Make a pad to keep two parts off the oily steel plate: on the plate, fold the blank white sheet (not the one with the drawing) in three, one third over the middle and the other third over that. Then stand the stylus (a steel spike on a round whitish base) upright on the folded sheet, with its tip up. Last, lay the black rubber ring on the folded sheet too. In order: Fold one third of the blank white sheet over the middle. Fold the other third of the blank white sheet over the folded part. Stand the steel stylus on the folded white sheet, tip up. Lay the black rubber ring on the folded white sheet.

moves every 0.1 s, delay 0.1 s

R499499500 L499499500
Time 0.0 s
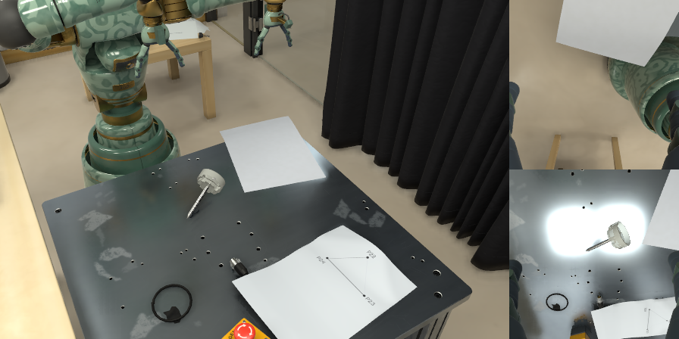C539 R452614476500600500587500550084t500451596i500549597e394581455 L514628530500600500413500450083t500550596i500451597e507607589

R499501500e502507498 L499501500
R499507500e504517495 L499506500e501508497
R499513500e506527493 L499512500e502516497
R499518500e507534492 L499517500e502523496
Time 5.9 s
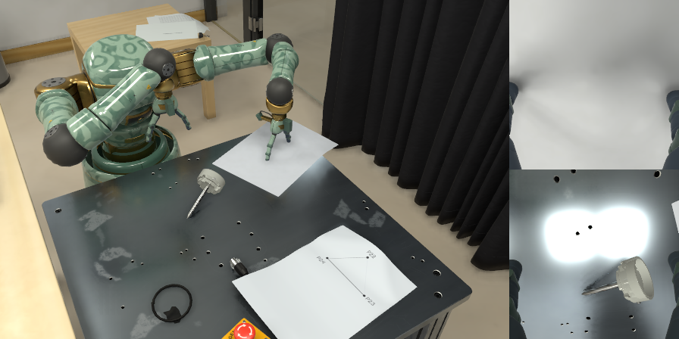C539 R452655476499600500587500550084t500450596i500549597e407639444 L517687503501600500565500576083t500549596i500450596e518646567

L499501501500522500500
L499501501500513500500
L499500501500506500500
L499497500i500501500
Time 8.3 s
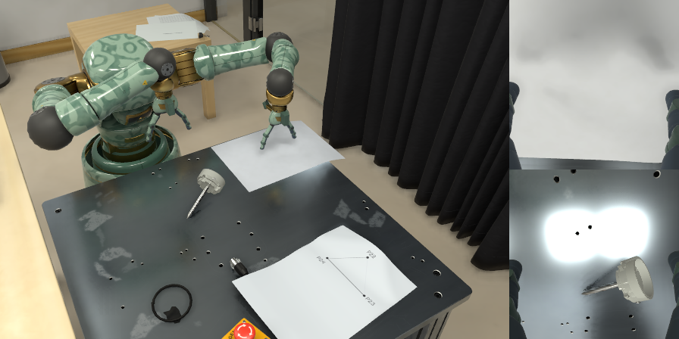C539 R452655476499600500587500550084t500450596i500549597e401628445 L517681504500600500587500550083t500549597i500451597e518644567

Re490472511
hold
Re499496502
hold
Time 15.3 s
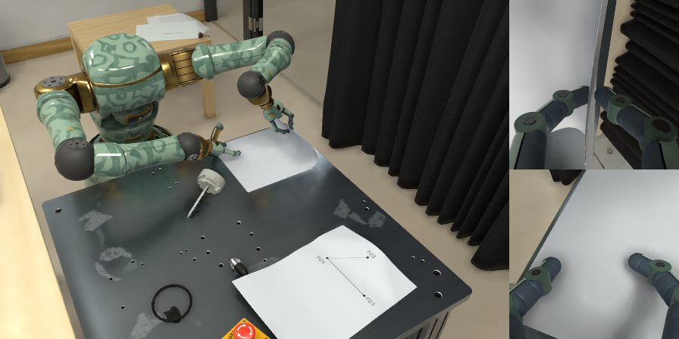C539 R486687503555552565577500436040t500475597i500525597e409649444 L523675507557581512571443542000t500506596i500495596e519641561

L488508494498500505500
L492505496498500505500
hold
hold
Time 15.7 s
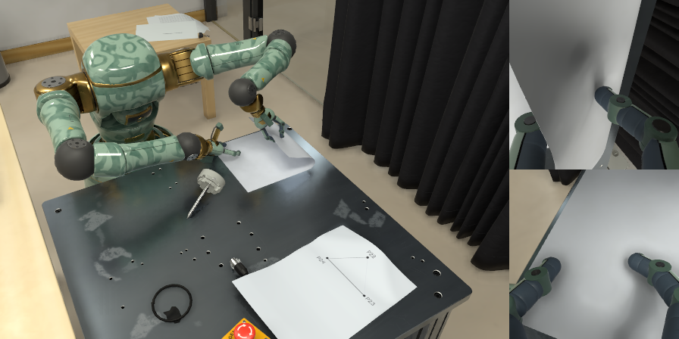C539 R486687503555552565576500435040t500475597i500525597e409649444 L518678504553584511574448543000t500506596i500495597e519639557

Rt500502499 L499499500
Ri500501500
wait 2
Li500498500
Rt500503500
Li500496502
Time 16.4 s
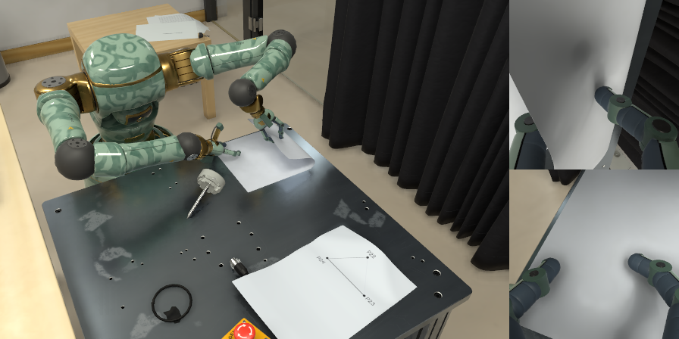C539 R486687503555552565576500435040t500474596i500525597e410649444 L517679503553584511574448543001t500506596i500494597e519639557

Li500496502
Rt500503501 Li500495501
Li500495501
Li500495501
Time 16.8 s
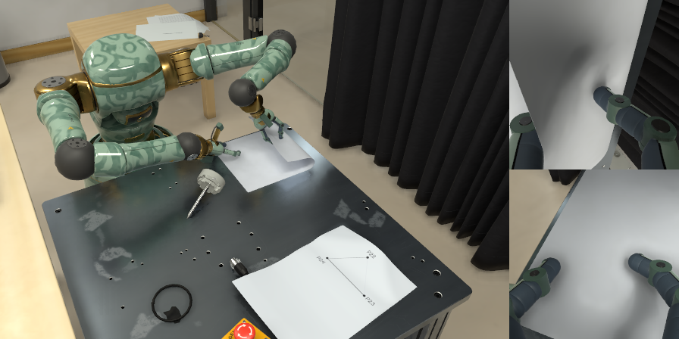C539 R486687503555552565576500436040t500475596i500525597e410649444 L517679503553584511574448543005t500505596i500489598e519639557

Li500495501
Li500495501
Li500495501
Li500495501
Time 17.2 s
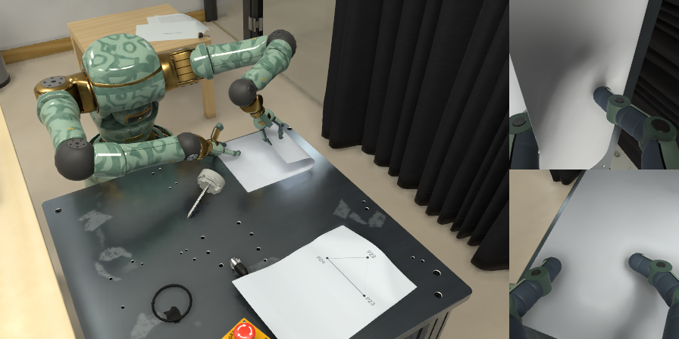C539 R486687503555552565577500436040t500475597i500526597e409649444 L517679503553584511574448543010t500505596i500483599e519639557

Li500495501
Rt500502500 L499499501499500500500i500471497
L500501501498500503500i500469496
L500502501496500507500
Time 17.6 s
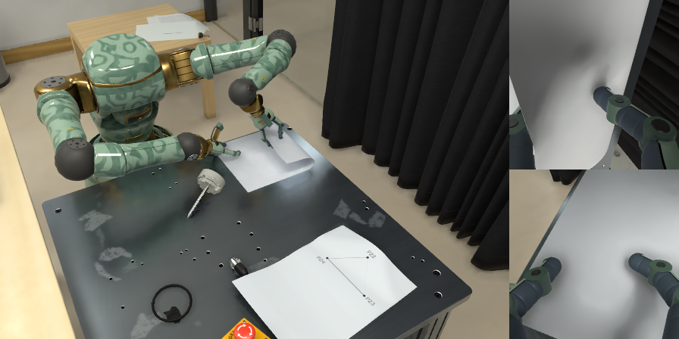C539 R486687503555552565577500436040t500475597i500526597e409649444 L517679503552585510574449543026t500505596i500467601e519639557

Ri500500501 L500505500492500513500
L501507501490500518500
L501509501489500520500
L500511501488500519500
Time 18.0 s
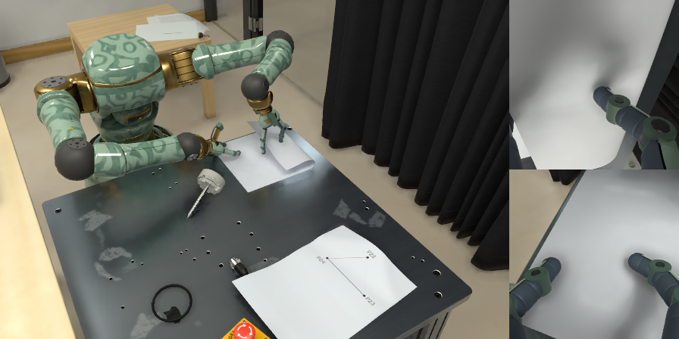C539 R486687503555552565576500436040t500475597i500525597e409649444 L518682503532595499583472548044t500505596i500449596e518642564

R499502501 L500511501490500516500
R499501501 L500510501493500512500
R501496501i500500499 L500507501496500507500
R503490502t500502499 L500504501498500503500
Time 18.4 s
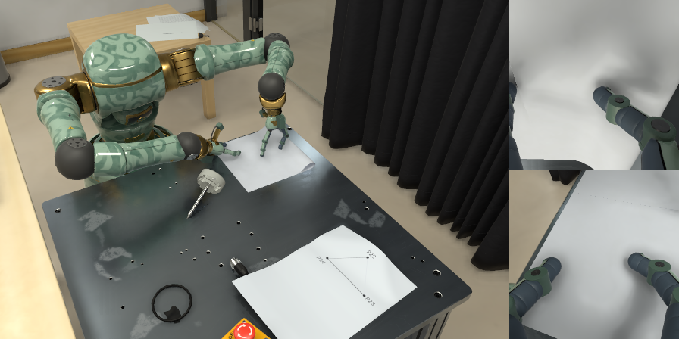C539 R486687503555553565576500436040t500475597i500525597e409649444 L518687503511598486586498551045t500505596i500449596e516647572

R508486506t500500499
R515486510t500498500
R522490513
R527495515
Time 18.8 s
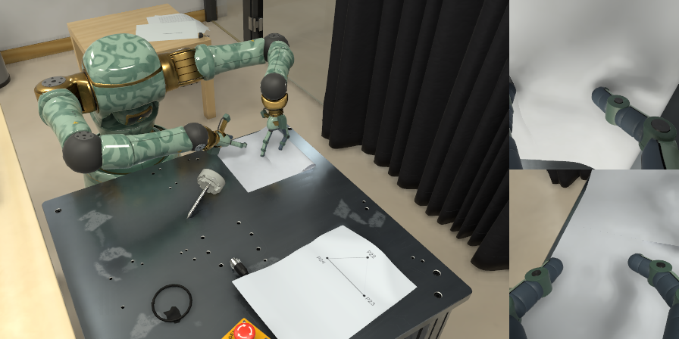C539 R491682506555553565577500436039t500475596i500525596e413646446 L518687504510598484586500551044t500504595i500449596e516648573

R526500516
R522503514
R515507510
R508511507
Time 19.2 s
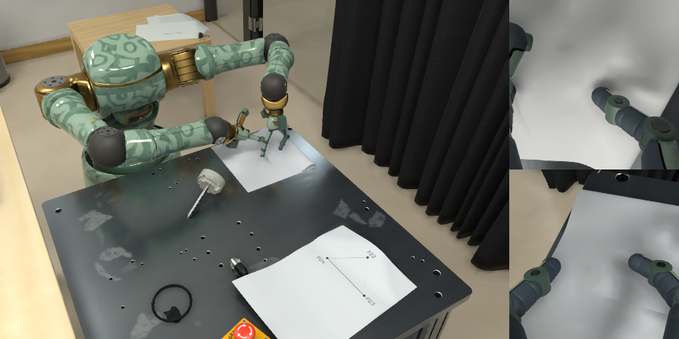C539 R502683513554553565577500436040t500475596i500525596e424648453 L518687504510598484586500551044t500504595i500449596e516648573

R504511504 L498501500
R501509502e503506503
R499506501
R498504501
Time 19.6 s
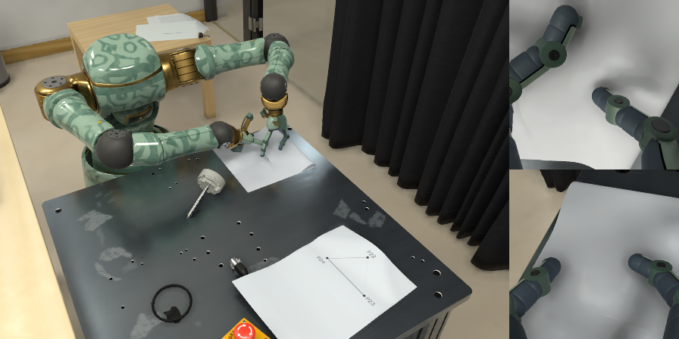C539 R504687514555553565577500436040t500475596i500525596e427652456 L518687503510598484586500551044t500504595i500449596e516648573

L499498501
R499503500 L499495501
Ri500500501 L499489500
L499483500
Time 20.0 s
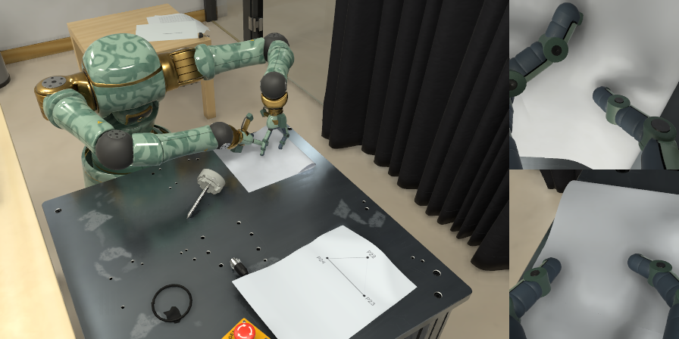C539 R504687514555553565577500436040t500475596i500525596e427652456 L518686504509598485586500551045t500505596i500449596e516648573

L499481500
L499482501
L499486501
L499491500
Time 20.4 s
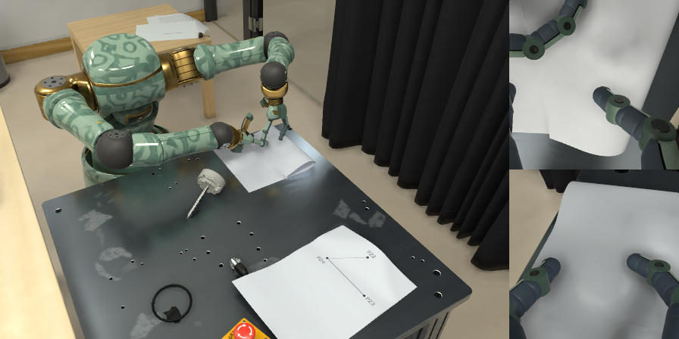C539 R504687514555553565576500436040t500474596i500524597e427652456 L518678504510598485586499551045t500505596i500449596e516646573

L499495500
hold
hold
Ri500501501 L500499500500495501500t500511502i500512502
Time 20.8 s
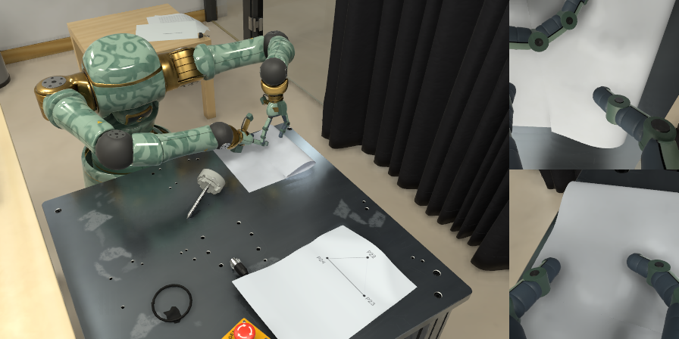C539 R504687514555553565576500436040t500474596i500524597e427652456 L518677504510598485586499551045t500505596i500449596e516646572

Rt500500501i500502501 L500499501500489502500t500535502i500506501
L501499502501481502500t500541501i500499500
Ri500502500 L503499502501473503500i500495499
L503498502501468504500t500516497i500496499
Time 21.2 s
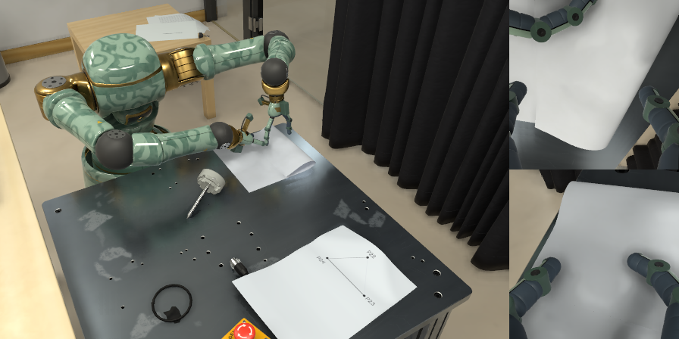C539 R504687514555553565577500436040t500475597i500525597e427652456 L518677504510599488573501568076t500540599i500453597e516645572

L503498502501466504500
L503499502501465504500
L504499502500464504500
L504499502500464504500
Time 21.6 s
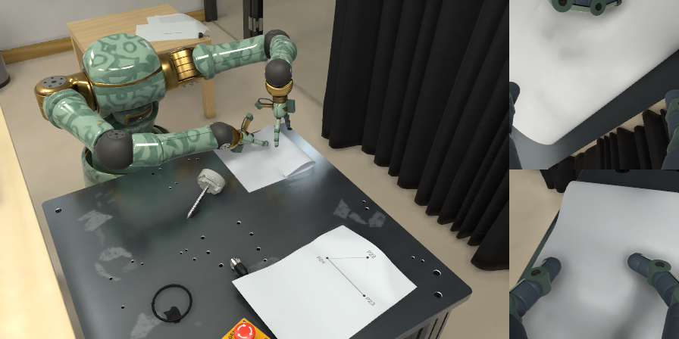C539 R504687514555553565577500436040t500475597i500525597e427652456 L520676505508599494529503596083t500549597i500451597e517644570

L504498502501465505500
L503498502501465505500
L503500502501466504500
L503506502501472503500
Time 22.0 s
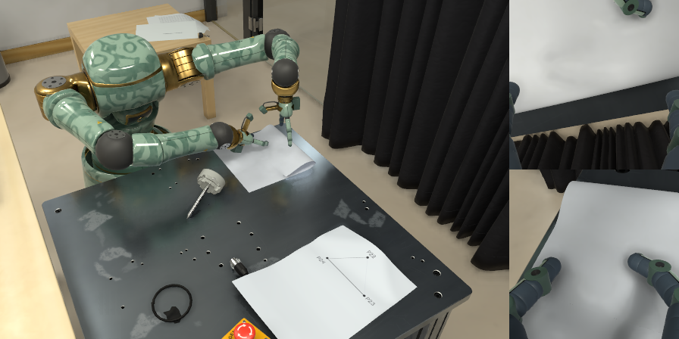C539 R504687514555553565577500436040t500475597i500525597e427652456 L522676506503600499475502597083t500549597i500451597e517643569

Rt500500499 L502511502500479502500
L500516501500488501500
L499519501500495501500
L500516500
